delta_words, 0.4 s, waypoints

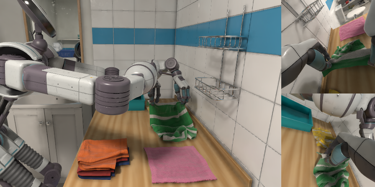R 84 375 1185, 3 100 5, 47 -6 88, 1, tips 21 42 154, 33 62 155, 6 66 155. L 265 376 1199, 7 100 -4, -48 7 87, 3, tips 21 -46 154, 29 -72 153, 6 -66 156. Base. Camera 543, 0 26 96, 100 -1 0

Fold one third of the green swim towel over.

R left 2 up 13 near 4 tipaway 1 close 1t504530488i495482491m501490494 L left 3 up 13 near 4 tipright 1 close 3t503473489i500511496m500512494 B500500500
